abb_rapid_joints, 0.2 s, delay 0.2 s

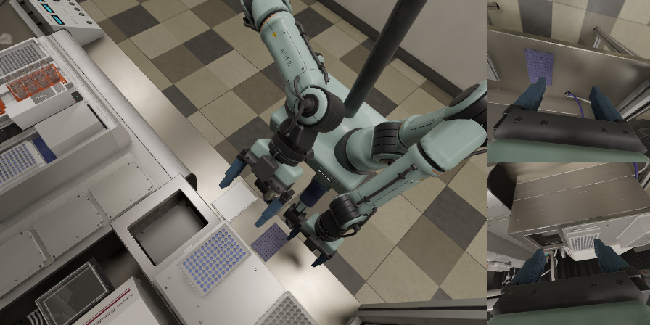R joints -14 25 48 91 -74 73 73, 421 57 1151, 67 1 -74, -1 100 0, 94. L joints -52 10 -56 136 -35 17 26, 305 211 875, 28 0 -96, 0 100 0, 84. Torso joints 306. Camera 582 174 1698, -35 -29 -89, -74 66 7
T_ROB_R: MoveAbsJ [-14.1,25.0,48.3,90.5,-73.9,73.0,72.7], vmax, fine, tool0;
T_ROB_R: g_MoveTo 93.6;
T_ROB_L: MoveAbsJ [-52.0,10.2,-55.8,136.0,-34.9,16.6,26.3], vmax, fine, tool0;
T_ROB_L: g_MoveTo 84.3;
Set_torso [306.0];

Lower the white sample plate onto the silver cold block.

T_ROB_R: MoveAbsJ [-14.1,24.9,48.4,90.7,-73.6,73.3,72.7], vmax, fine, tool0;
